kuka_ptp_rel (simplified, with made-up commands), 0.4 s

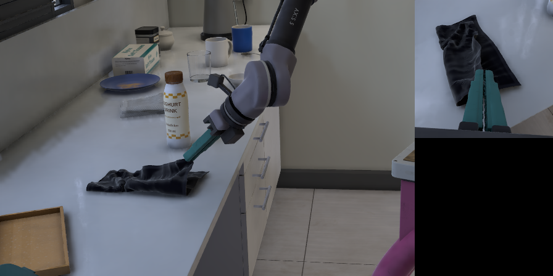R joints 24 69 51 124 48 -70 161, 811 71 887, 72 11 -68, -9 -96 -25, 2. Camera -44 1128 1394, 57 -75 -33, -81 -59 -6

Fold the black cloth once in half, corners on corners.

PTP_REL {A1 10.94, A2 7.99, A3 5.01, A4 1.06, A5 -4.90, A6 0.75, A7 -5.66}
GRIP(0.0)
